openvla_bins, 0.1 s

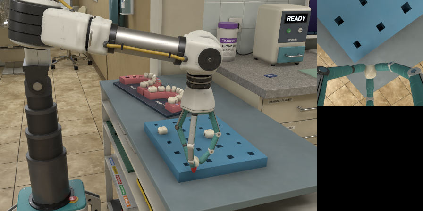R 93 142 855, -1 93 37, 67 28 -69, 21, tips 0 -17 199, 14 9 200, -15 8 199. Base. Camera 527, 2 -93 -37

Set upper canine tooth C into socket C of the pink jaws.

124 118 144 126 136 131 9 128 128 128 128 128 128 128 128 128 128 128 128
